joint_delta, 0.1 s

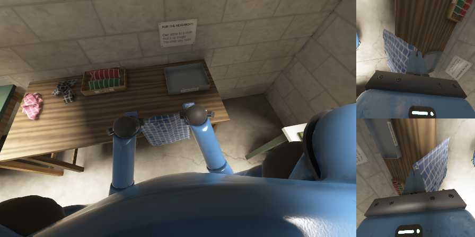R joints -21 -6 137 -11 -99 -74, 448 -123 314, 56 0 -83, -83 0 -56, 3. L joints -21 -6 137 -11 -99 -75, 449 123 314, 55 0 -83, 83 -1 55, 3. Torso joints 840. Base. Camera 93 -13 928, 47 -9 -88, -19 -98 0

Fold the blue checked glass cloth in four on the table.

R513507449505552497501 L514503451507561500501 B500500500
